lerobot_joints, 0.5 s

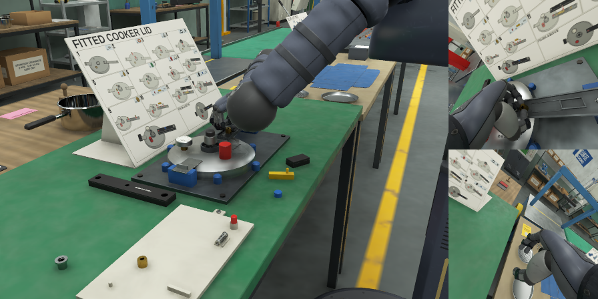R joints 86 102 -79 124 -100 62 -154, 419 -436 312, 0 0 -100, 100 0 0, 40, tips 15 19 124, 24 75 125, 6 74 125, -10 40 66, -21 39 60. L joints 35 31 -67 112 7 -101 95, 464 138 54, 0 0 -100, -85 -53 0, 3, tips 17 -33 106, 18 -59 108, 7 -43 70, -10 -40 62, -21 -40 56. Torso joints 815. Camera -139 1004 457, 53 -75 -39, -82 -58 -1
{"right_j1.pos": 86.2, "right_j2.pos": 101.9, "right_j3.pos": -78.7, "right_j4.pos": 124.3, "right_j5.pos": -100.5, "right_j6.pos": 61.7, "right_j7.pos": -154.0, "right_grip.pos": 42, "right_thumb_x.pos": 15.0, "right_thumb_y.pos": 19.2, "right_thumb_z.pos": 124.3, "right_index_x.pos": 24.0, "right_index_y.pos": 74.5, "right_index_z.pos": 125.5, "right_middle_x.pos": 5.8, "right_middle_y.pos": 74.2, "right_middle_z.pos": 125.2, "right_ring_x.pos": -9.6, "right_ring_y.pos": 40.0, "right_ring_z.pos": 65.9, "right_little_x.pos": -21.1, "right_little_y.pos": 38.8, "right_little_z.pos": 59.7, "left_j1.pos": 34.5, "left_j2.pos": 31.1, "left_j3.pos": -67.1, "left_j4.pos": 112.4, "left_j5.pos": 6.7, "left_j6.pos": -101.4, "left_j7.pos": 94.6, "left_grip.pos": 3, "left_thumb_x.pos": 17.4, "left_thumb_y.pos": -33.2, "left_thumb_z.pos": 105.8, "left_index_x.pos": 18.2, "left_index_y.pos": -59.5, "left_index_z.pos": 107.5, "left_middle_x.pos": 6.6, "left_middle_y.pos": -43.3, "left_middle_z.pos": 69.7, "left_ring_x.pos": -9.7, "left_ring_y.pos": -40.4, "left_ring_z.pos": 61.8, "left_little_x.pos": -20.9, "left_little_y.pos": -40.1, "left_little_z.pos": 55.9, "t1.pos": 815.5}

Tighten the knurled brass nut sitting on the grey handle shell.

{"right_j1.pos": 86.3, "right_j2.pos": 101.9, "right_j3.pos": -78.6, "right_j4.pos": 124.1, "right_j5.pos": -100.3, "right_j6.pos": 61.7, "right_j7.pos": -154.3, "right_grip.pos": 42, "right_thumb_x.pos": 15.2, "right_thumb_y.pos": 18.8, "right_thumb_z.pos": 124.3, "right_index_x.pos": 24.0, "right_index_y.pos": 74.6, "right_index_z.pos": 125.5, "right_middle_x.pos": 5.8, "right_middle_y.pos": 74.2, "right_middle_z.pos": 125.1, "right_ring_x.pos": -9.7, "right_ring_y.pos": 40.0, "right_ring_z.pos": 65.4, "right_little_x.pos": -20.8, "right_little_y.pos": 38.8, "right_little_z.pos": 59.7, "left_j1.pos": 42.7, "left_j2.pos": 48.6, "left_j3.pos": -75.4, "left_j4.pos": 115.6, "left_j5.pos": 24.3, "left_j6.pos": -58.2, "left_j7.pos": 53.5, "left_grip.pos": 0, "left_thumb_x.pos": 18.5, "left_thumb_y.pos": -39.6, "left_thumb_z.pos": 102.8, "left_index_x.pos": 19.3, "left_index_y.pos": -51.1, "left_index_z.pos": 103.7, "left_middle_x.pos": 6.6, "left_middle_y.pos": -43.4, "left_middle_z.pos": 63.8, "left_ring_x.pos": -9.6, "left_ring_y.pos": -40.8, "left_ring_z.pos": 57.5, "left_little_x.pos": -21.1, "left_little_y.pos": -40.9, "left_little_z.pos": 51.9, "t1.pos": 814.7}
